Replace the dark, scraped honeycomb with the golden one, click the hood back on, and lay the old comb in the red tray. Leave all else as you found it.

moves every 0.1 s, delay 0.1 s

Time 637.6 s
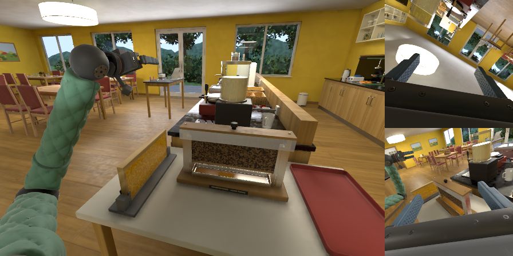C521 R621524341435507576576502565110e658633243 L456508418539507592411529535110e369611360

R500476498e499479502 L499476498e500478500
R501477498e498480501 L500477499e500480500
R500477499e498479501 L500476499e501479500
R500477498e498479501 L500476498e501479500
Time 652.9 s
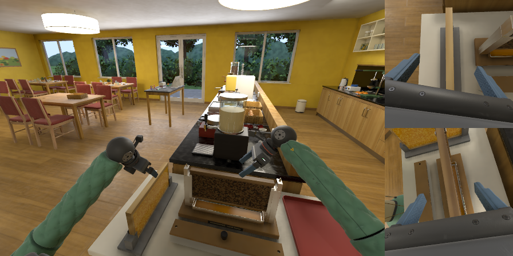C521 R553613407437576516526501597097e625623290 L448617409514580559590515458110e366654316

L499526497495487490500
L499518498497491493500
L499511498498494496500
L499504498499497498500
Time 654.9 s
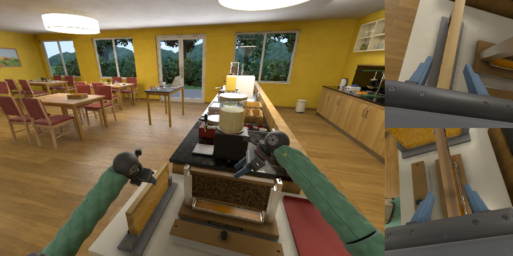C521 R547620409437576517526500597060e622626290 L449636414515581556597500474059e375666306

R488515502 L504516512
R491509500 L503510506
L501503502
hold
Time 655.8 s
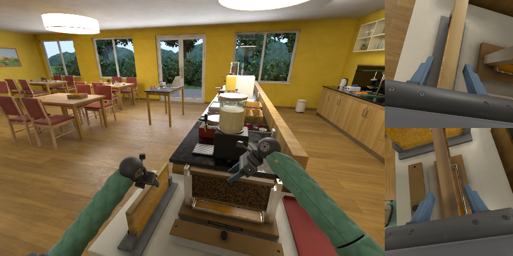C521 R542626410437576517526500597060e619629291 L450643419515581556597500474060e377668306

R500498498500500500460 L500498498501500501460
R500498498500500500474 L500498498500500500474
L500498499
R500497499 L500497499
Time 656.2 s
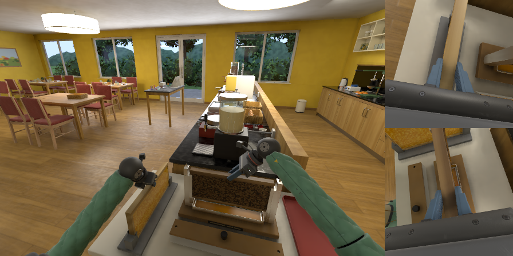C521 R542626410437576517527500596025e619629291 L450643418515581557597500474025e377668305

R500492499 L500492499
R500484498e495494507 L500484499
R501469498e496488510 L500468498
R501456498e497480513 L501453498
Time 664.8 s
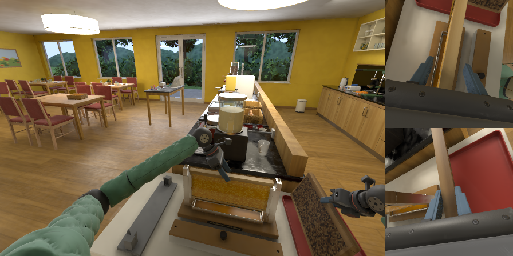C521 R630633379492572569591534475025e650649229 L541624410556581484474499404060e403629372

L479473478500492500500
L484482461499488500500
L489490452500487500500e481501489
L493497449500486500500
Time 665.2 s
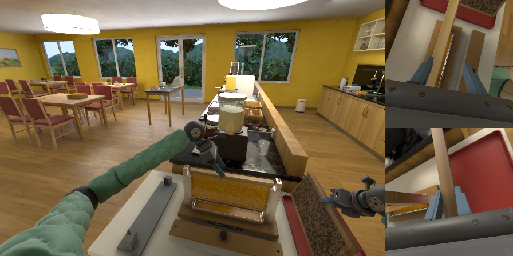C521 R631633379492572569591534475025e650649228 L533615405557581489481500402060e394624370

L495501448500485501500
L495505450500484500500
L495511453500483500500
L494519459499482500500
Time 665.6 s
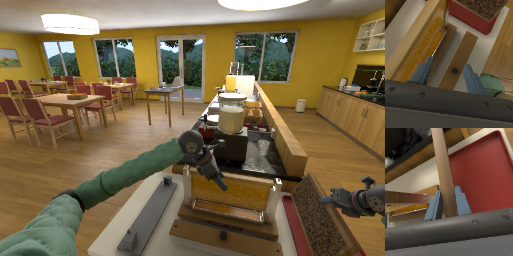C521 R631633379492572569591534475025e650649229 L530614385558582502503500400060e386624365

L496526466499482500500
L497534475500482500500e500525484
L497541484500483501500e502529481
L498547491500483501500
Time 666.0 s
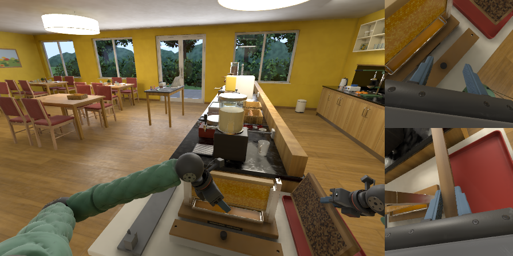C521 R631633379492572570591534475025e650649229 L528626369555581518532500405060e382630359

L498549496500483500500
L498551498500484500500
L498546500500485501500
L499537500500488501500
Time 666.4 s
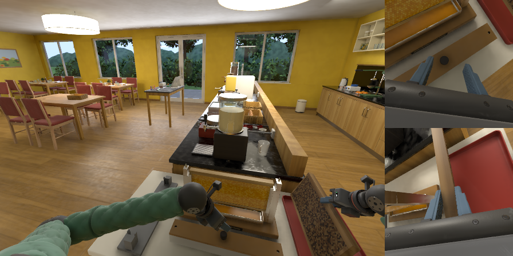C521 R631633379492572569591534475025e650649229 L527644367550582529551499414060e381641349

L500525500500492500500
L500513500501495500500
L500504499
hold
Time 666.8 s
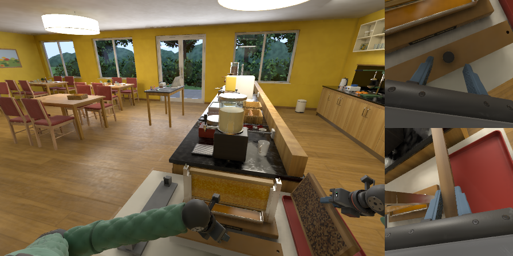C521 R631633379492572569591534475025e650649229 L527659367544582536564500423060e382648343

hold
L502503501
L505509504
L509517507499501500500
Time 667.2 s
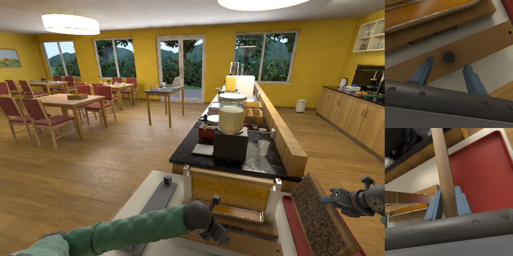C521 R631633379492572569591534475025e650649229 L527660368544582537564500423060e382649343

L511520509
L510518508
L507511505
L504505502
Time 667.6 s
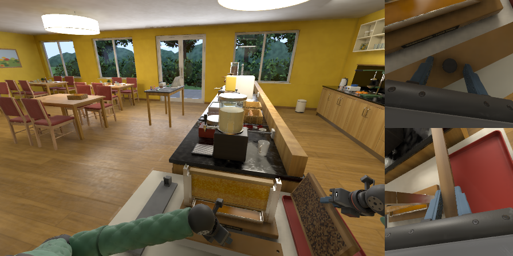C521 R631633379492572569591534475025e650649229 L532668372544582536564499423060e385652342

hold
hold
hold
L500498498500500500460
L500498498500500500460
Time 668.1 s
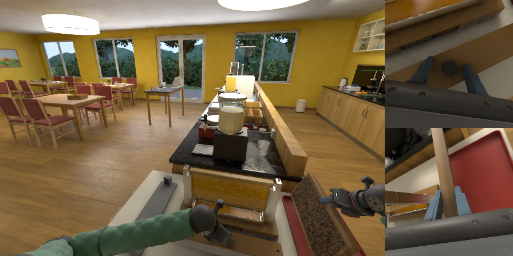C521 R631633379492572569591534475025e650649229 L532669372544582536564499423060e386653342

L500499499500500500460
L500499499500500500468
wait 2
L500495499
L500489499
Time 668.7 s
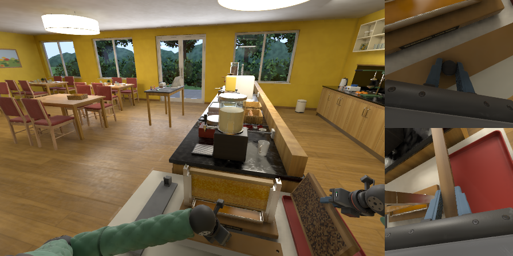C521 R631633380492572569591534475025e650649229 L532669372544582536564499423027e386653342

L500475499
L500461499
L500448498
L500443498
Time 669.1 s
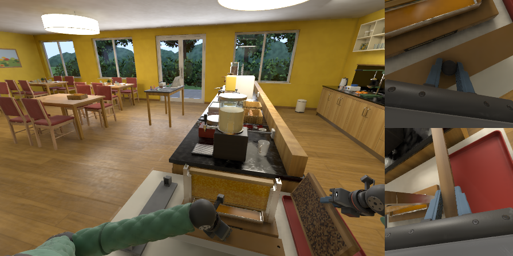C521 R631633379492572569591534475025e650649229 L532661372544582535564499423027e388651345

L501441498
L501440499
L501438499
L500438499
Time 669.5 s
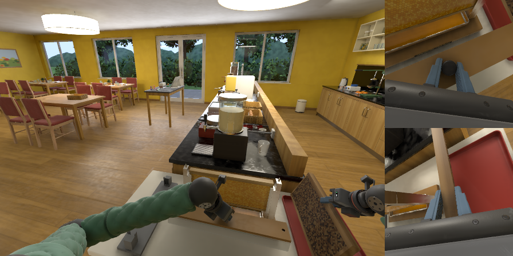C521 R631633379492572569591534475025e650649229 L532638372544582535564499423027e395646355

L500440499
L501440500
L503442507
L506444517
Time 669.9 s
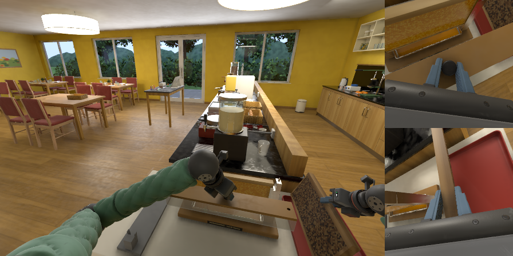C521 R631633379493572569591534475025e650649229 L532614372544582535564499423027e405639366

L509453529e519469527
L512467539e498455525
L512479548e489455520
L512489552
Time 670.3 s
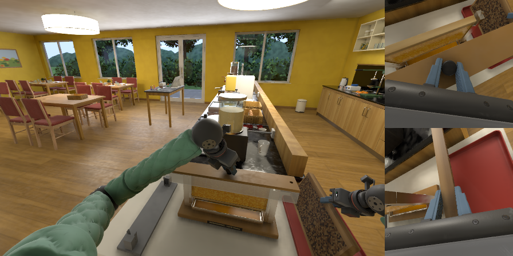C521 R630633379492572569591534475025e650649229 L535596383544583535563499423027e412625377

L513498553
L514507550
L512517538
L507529522
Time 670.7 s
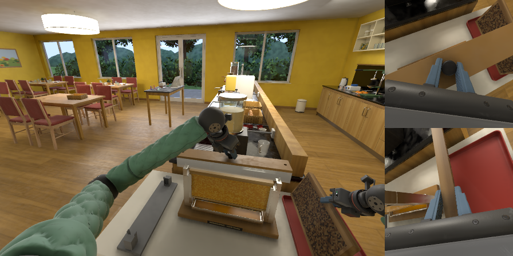C521 R630633379492572569591534475025e650649229 L541595405544583535563499423027e412618381

L502533508
L499527500
L499514498
L500504498
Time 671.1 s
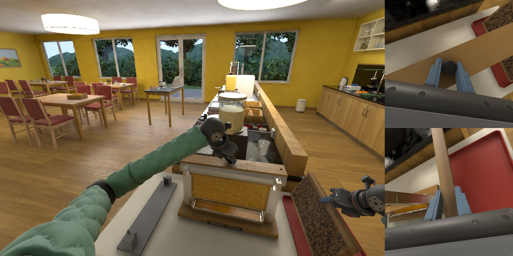C521 R630633379492572569591534475025e650649228 L542607411544582536564499423027e409623377

hold
hold
hold
L500503498
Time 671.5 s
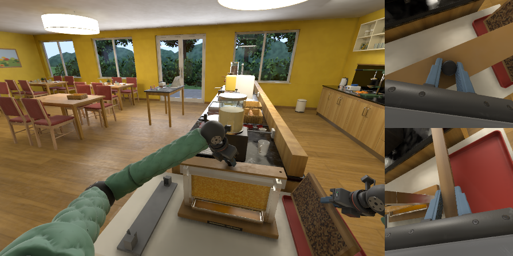C521 R630633379492572569591534475025e650649229 L543609411544582536564499423027e409624377

L500509498
L500512498501500501500
L500511498
L501510498
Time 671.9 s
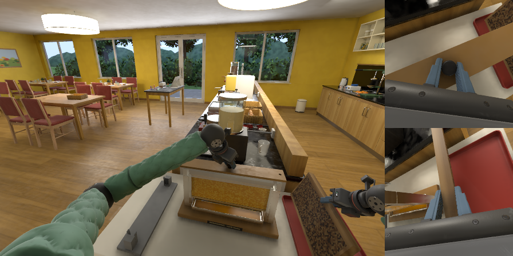C521 R630633379492572569591534475025e650649229 L543613411544582536564500423027e408625376

L500510498
L500510498
L500509498
L500511498
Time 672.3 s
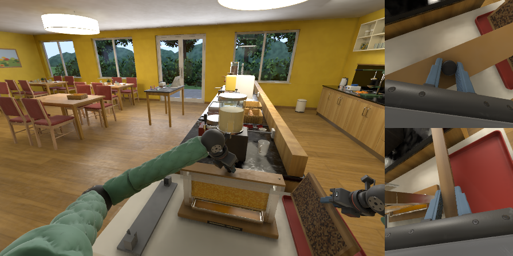C521 R630633379492572569591534475025e650649229 L543617411544582536564500423027e407627374

L500513498
hold
hold
L500505499
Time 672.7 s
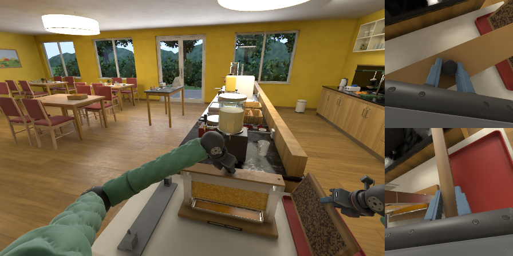C521 R631633380492571570591534475025e650649230 L543618412545581537564500423027e406627374

L500501499
R500497499 L500498499
L500495499
hold
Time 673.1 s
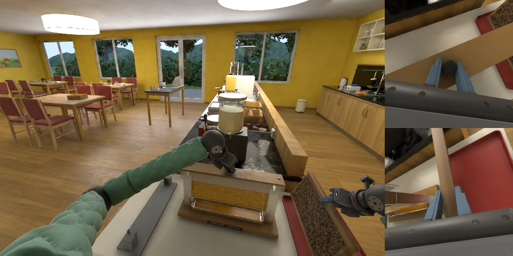C521 R631633379492572569591534475025e650649229 L543618412544582536564500423027e406627375

hold
L501496499500500499540
L501496499500500499540
L500496499500500500540
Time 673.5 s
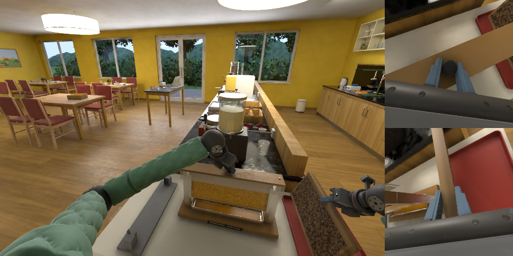C521 R630633379492572569591534475025e650649229 L543618411544583536564500423033e407627374

L500498498500500500540
L500498498501500500535
hold
hold
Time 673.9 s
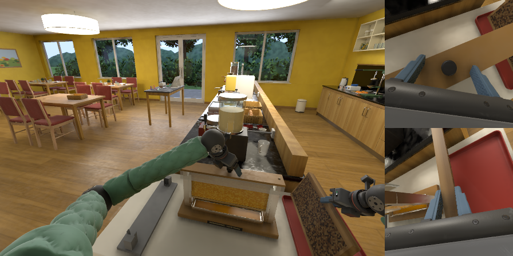C521 R630633379492572569591534475025e650649229 L543617411544582536564500423100e407627374

hold
L500498498
R502501498501500502500 L498493496
R504504497502500505500 L494486493
R507511496503500509500 L487475489
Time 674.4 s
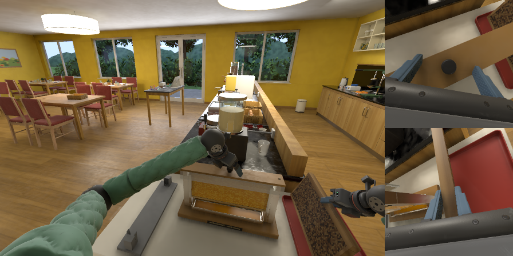C521 R631634379491571570590536475025e650649228 L542616411544582536564500423100e407626374

R509517495504500512500 L481466484
R512522494504500515500 L471463481
R514524494505500517500 L462466480
R514524495505501517500 L454474482
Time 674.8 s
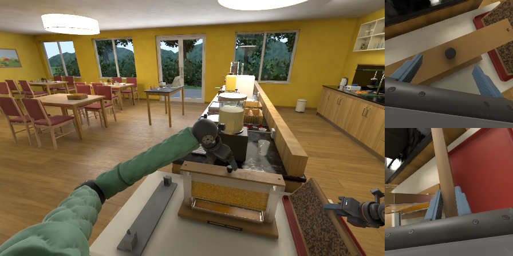C521 R635641378478564573582553478025e647655222 L532603405544582537564500423100e401621375

R512524495505501516500 L450482484
R510522496504500513500 L447486485
R508520496503500510500 L448488485
R506513497502501506500 L456489487
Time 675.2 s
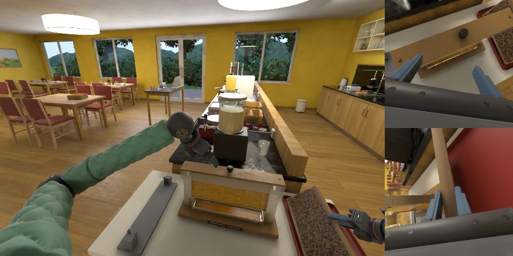C521 R640652376466554577569570482025e642662216 L512596398544582537564500423100e379609368

R503508497501501504500 L467491490
R503505498501500503500 L472493492
R502503499 L477495493
L481495494e479475484
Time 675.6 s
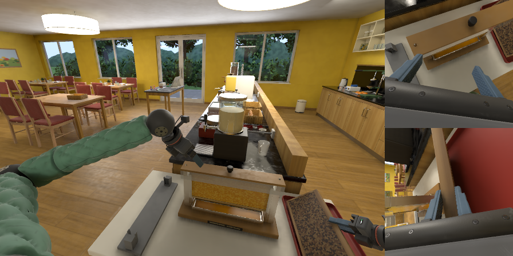C521 R642656376464551578565574482025e640665214 L498593395544582537564500423100e359591357

R500498499 L488496495e492492492
R500498499500500501500 Le498503498
hold
hold
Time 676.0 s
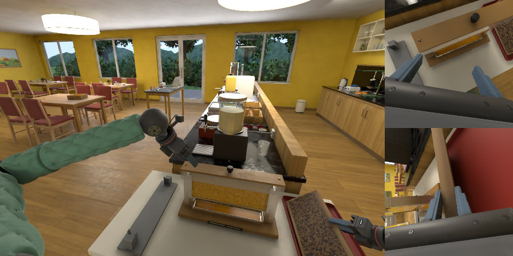C521 R642657376464551578565574482025e640665215 L495592394544582536564500423100e352584352

R500498498501500500540
R500498498501500500540
R500498498500500501540
R500499498500500501540 L499499498
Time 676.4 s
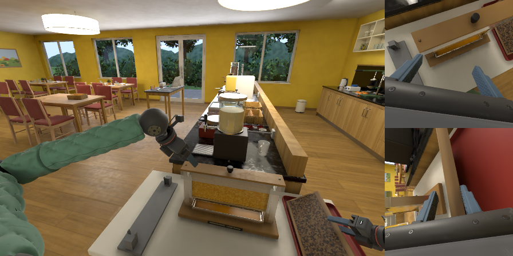C521 R642656376464551578565574482057e640665214 L495592394544582536564500423100e352584352

R500498499500500500540
R500498499500500500525
hold
hold
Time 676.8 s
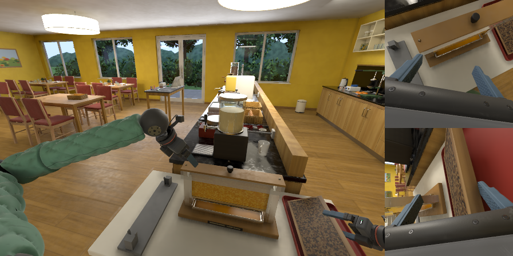C521 R642656376463551578565574482110e640665215 L495592394544582536564500423100e352584352

R500499498
R502504498
R504509498
R506516497e493506502
R507521497
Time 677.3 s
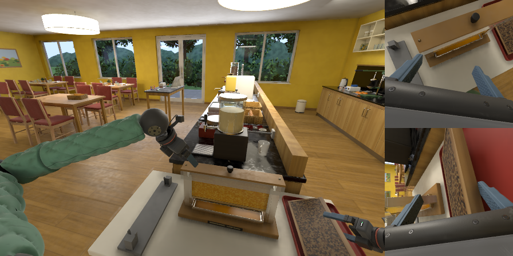C521 R643659376463551578565574482110e640665214 L495592394544582536564500423100e352584352

R507522497
R506519497
R510513496
R513504495
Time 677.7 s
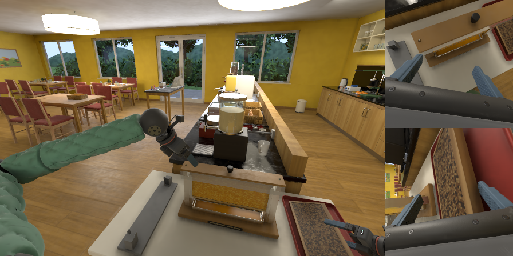C521 R646669375463551578565574482110e637667213 L495592394544582536564500423100e352584352

R515490495
R512479495
R511465492
R510455489
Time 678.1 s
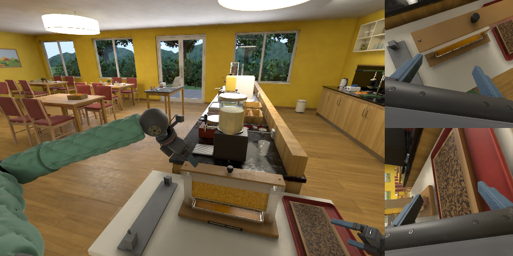C521 R651664374463551578565574482110e640666212 L495592394544582536564500423100e352584352

R509451482e515487497
R508453475
R507456473
R507460475
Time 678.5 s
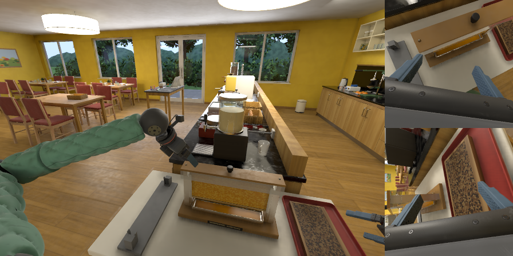C521 R655645366464551578565574482110e646660208 L495592394544582536564500423100e352584352

R505470482
R503481488
R501491494
hold
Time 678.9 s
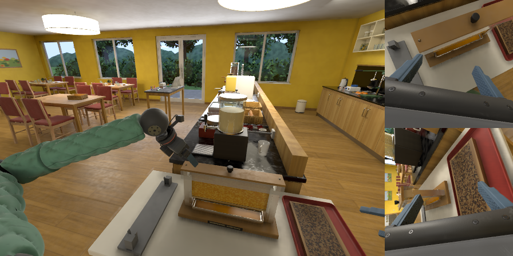C521 R656634360463551578565574482110e651656204 L495592394544582536564500423100e352584353

hold
hold
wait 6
Le502499502
hold
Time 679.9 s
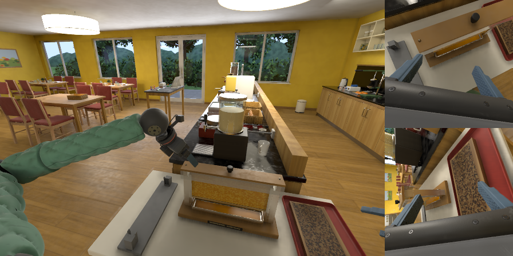C521 R656634359463551578565574482110e651655203 L495592394544582536564500423100e352584352

hold
hold
hold
hold
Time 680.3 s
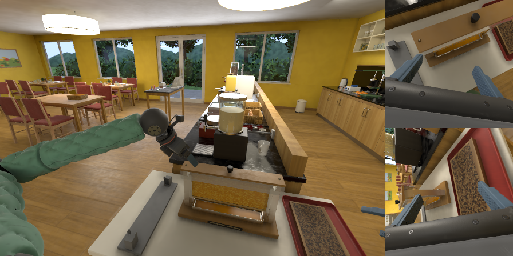C521 R656634359463551578565574482110e651655203 L495592394544582536564500423100e352583352

hold
hold
hold
hold
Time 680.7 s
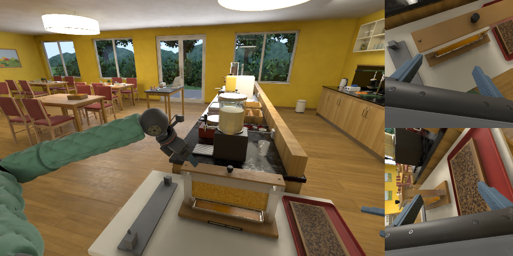C521 R656634359463551578565574482110e651655203 L495592394544582536564500423100e352583352

done
